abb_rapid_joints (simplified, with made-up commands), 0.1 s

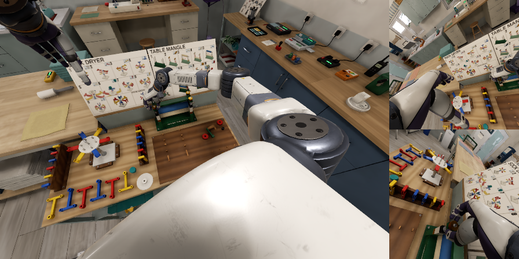R joints 65 37 -78 67 92 -46 -32, 662 -186 209, 0 -1 -100, 61 80 -1, 27, tips 19 27 124, 24 69 126, 7 69 125, -10 41 66, -22 40 59. L joints 105 18 -78 94 69 -96 73, 563 -6 569, 0 0 -100, -100 0 0, 96, tips 15 12 123, 21 -106 124, 4 -106 125, -13 -107 122, -28 -104 102. Torso joints 910. Base. Head -39 57. Camera 104 -45 782, 42 -34 -84, -63 -78 0
T_ROB_R: MoveAbsJ [65.5,37.0,-78.4,66.9,92.3,-46.5,-32.3], v10, fine, tool0;
T_ROB_R: g_MoveTo 27.1;
T_ROB_R: Set_thumb [19.0,26.8,124.3];
T_ROB_R: Set_index [24.0,69.1,125.7];
T_ROB_R: Set_middle [6.7,68.8,125.4];
T_ROB_R: Set_ring [-9.8,40.6,65.8];
T_ROB_R: Set_little [-21.6,39.6,59.1];
T_ROB_L: MoveAbsJ [105.0,17.7,-77.8,94.2,69.4,-96.3,73.2], v10, fine, tool0;
T_ROB_L: g_MoveTo 96.0;
T_ROB_L: Set_thumb [15.1,12.0,123.1];
T_ROB_L: Set_index [21.1,-105.7,124.2];
T_ROB_L: Set_middle [4.0,-106.2,125.3];
T_ROB_L: Set_ring [-12.5,-106.9,121.6];
T_ROB_L: Set_little [-28.1,-104.4,102.2];
Set_torso [910.4];
Set_base [0.0,0.0,0.0];
Set_head [-38.8,57.3];

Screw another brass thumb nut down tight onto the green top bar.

T_ROB_R: MoveAbsJ [65.4,36.4,-77.6,65.5,93.9,-47.7,-36.1], v60, fine, tool0;
T_ROB_R: g_MoveTo 28.6;
T_ROB_R: Set_thumb [15.8,24.7,124.1];
T_ROB_R: Set_index [24.1,69.5,125.7];
T_ROB_R: Set_middle [6.7,68.7,125.4];
T_ROB_R: Set_ring [-9.8,40.6,65.3];
T_ROB_R: Set_little [-21.4,39.6,59.1];
T_ROB_L: MoveAbsJ [105.0,17.9,-77.7,94.5,69.5,-96.4,73.3], v20, fine, tool0;
Set_head [-38.8,57.2];
